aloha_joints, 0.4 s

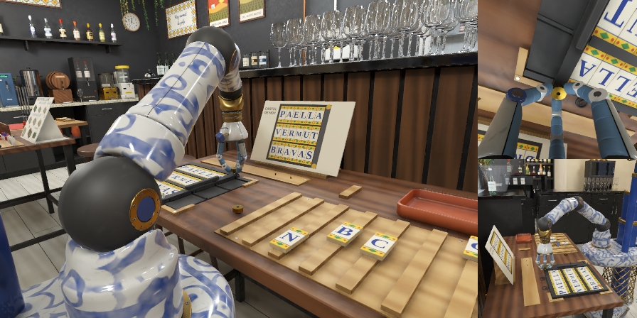R joints -19 50 26 62 -21 72 -39, 565 311 28, 1 -1 -100, 15 99 -1, 19, tips 0 -17 146, 16 11 146, -15 7 146. Torso joints 389. Base. Camera -63 -344 291, 68 69 -25, 70 -71 -4
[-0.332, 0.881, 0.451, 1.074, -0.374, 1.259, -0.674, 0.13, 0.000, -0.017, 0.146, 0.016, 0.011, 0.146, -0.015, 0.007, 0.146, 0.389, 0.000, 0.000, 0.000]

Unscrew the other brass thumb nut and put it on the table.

[-0.262, 0.917, 0.612, 1.062, -0.505, 1.305, -1.487, 0.03, 0.000, -0.006, 0.141, 0.004, 0.000, 0.139, 0.000, 0.003, 0.139, 0.389, 0.000, 0.000, 0.000]
